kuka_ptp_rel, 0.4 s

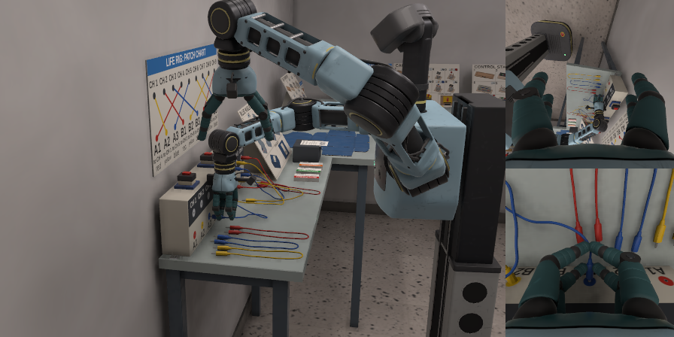R joints 88 32 -97 82 90 -82 -35, 533 -143 53, -1 0 -100, 9 100 0, 0, tips 18 -6 129, 19 6 129, -19 11 130, -19 -11 130. L joints 152 49 -123 82 -45 105 36, 438 274 404, 2 -20 -98, 100 8 0, 112, tips 19 66 131, 19 -66 131, -19 -66 131, -19 66 131. Torso joints 697. Base. Camera 289 1290 638, 11 -95 -29, -99 -11 -1

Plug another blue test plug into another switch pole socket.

R: PTP_REL {A1 -0.45, A2 -1.79, A3 0.33, A4 -4.15, A5 0.21, A6 -0.14, A7 -2.37}
L: PTP_REL {A1 -0.44, A2 -0.40, A3 -0.04, A4 -0.59, A5 0.00, A6 -0.08, A7 -0.31}
